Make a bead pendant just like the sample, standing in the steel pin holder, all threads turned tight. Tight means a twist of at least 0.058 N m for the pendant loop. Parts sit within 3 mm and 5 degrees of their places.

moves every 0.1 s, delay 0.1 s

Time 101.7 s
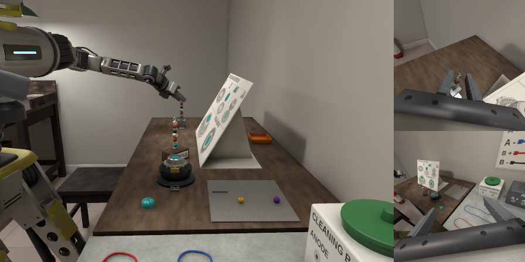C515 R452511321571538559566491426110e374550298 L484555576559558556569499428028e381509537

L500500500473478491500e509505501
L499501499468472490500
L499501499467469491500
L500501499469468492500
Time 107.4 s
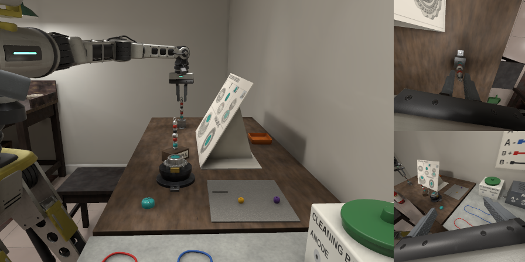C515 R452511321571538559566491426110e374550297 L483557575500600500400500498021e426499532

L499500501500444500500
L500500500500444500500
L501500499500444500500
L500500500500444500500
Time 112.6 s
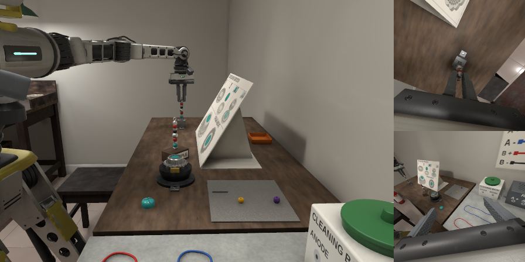C515 R452511321571538559566491426110e374550297 L483557575500600500402500481013e425500533

L500500500500545500500
L500500500500530500510
L500500500500506500507
L500500500500482500500e501496499
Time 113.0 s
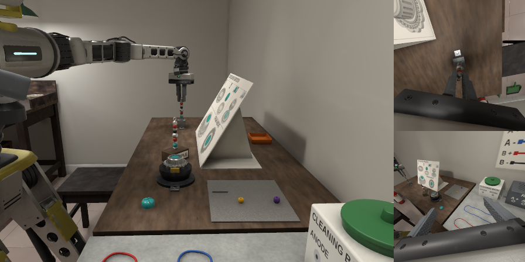C515 R452511321571538559566491426110e374550297 L483557575500600500410500544022e425500533

L500500500500462500500
L501500500500450500500
L500500500500445500500
L500500500500443500500
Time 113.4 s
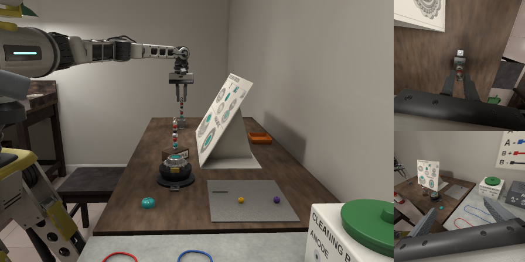C515 R452511321571538559566491426110e374550298 L483557575500600500400500498020e425499532

L500500500500443500500
L500500500500444500500
L500500500500444500500
L500500500500444500500
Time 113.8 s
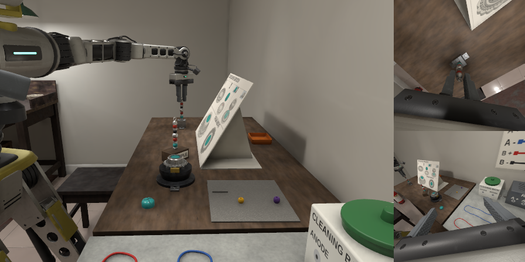C515 R452511321571538559566491426110e374550298 L483557575500600500435500424020e426499532

L500500500500444500500
L500500500500444500500
L500500500500443500500e500497499
L500500500500443500500
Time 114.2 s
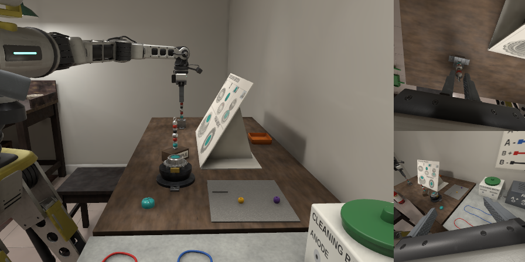C515 R452511321571538559566491426110e374550298 L483557575500600500512500401020e426500532

L501500500501444500500
L500500500500444500500
L500500500500444500500
L499500500500444500500
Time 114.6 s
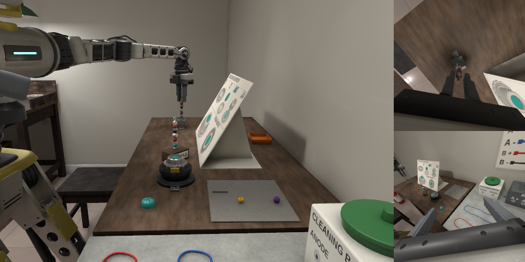C515 R452511321571538559566491426110e374550298 L483557575500600500582500443020e426499532

L500500500500444500500
L500500500500444500500
L500500500500444500500
L500500500500443500500e500497499
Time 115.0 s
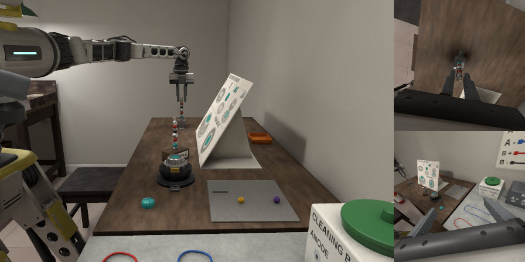C515 R452511321571538559566491426110e374550298 L483557575500600500597500523020e425499532

L500500500500443500500
L500500500500444500500
L500500500500444500500
L500500500500446500500
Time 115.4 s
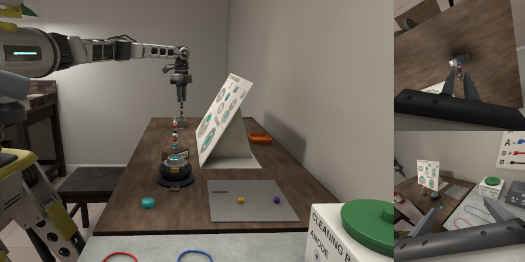C515 R452511321571538559566491426110e374550297 L483557575500600500548500588020e425499532

L500500500500455500500
L500500500500468500500
L500500500500483500500
L500500500500494500500
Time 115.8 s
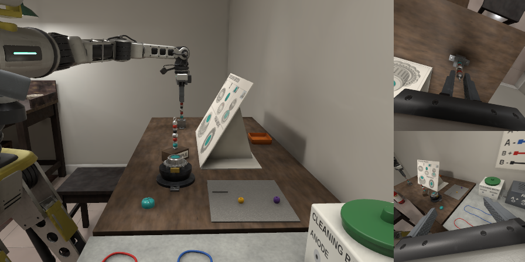C515 R452511321571538559566491426110e374550297 L483557575500600500484500599020e425499532

hold
hold
L500500500500512500489
L500500500500525500500
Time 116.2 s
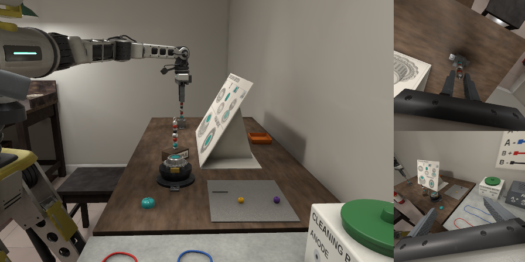C515 R452511321571538559566491426110e374550297 L483557575500600500479500598020e425499532

L499500500500540500500
L499500500500550500500
L500500500500555500495
L500500500500556500500e502497499
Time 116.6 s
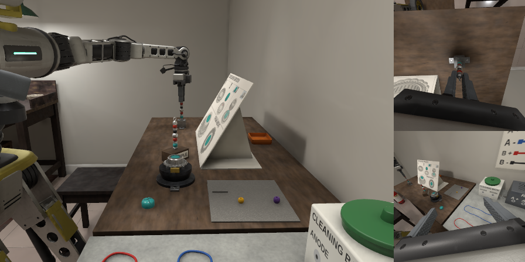C515 R452511321571538559566491426110e374550297 L483557575500600500532500595014e425499533

L500500500500556500500
L500500500500556500500
L500500500500557500500
L500500500500557500500
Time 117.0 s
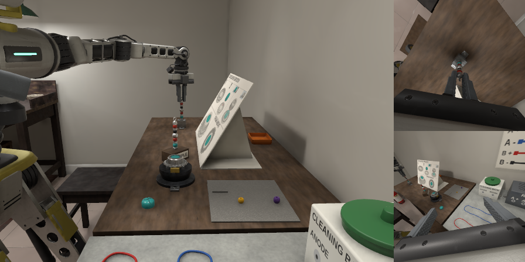C515 R452511321571538559566491426110e374550297 L483557575500600500592500540014e425499532

L500500500500556500500
L501500500500556500500
L501500500500556500500
L500500500500556500500
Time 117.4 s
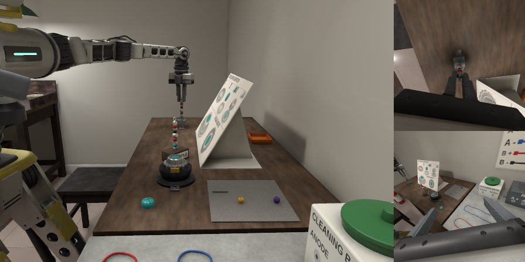C515 R452511321571538559566491426110e374550297 L483557575500600500591500458014e426499532

L500500500500557499500
L500500500500557499500
L501500500500556500500
L500500500500556500500e502498500
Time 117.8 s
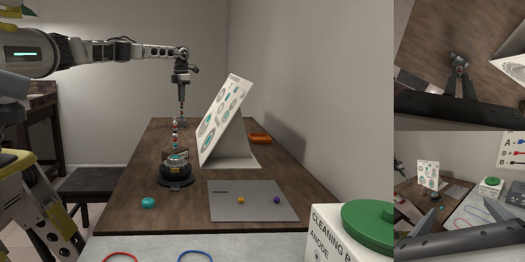C515 R452511321571538559566491426110e374550297 L483557575500600500529500404014e425500533

L500500500500556500500
L500501500500556500500
L500501500500556500500
L500500500500556500500
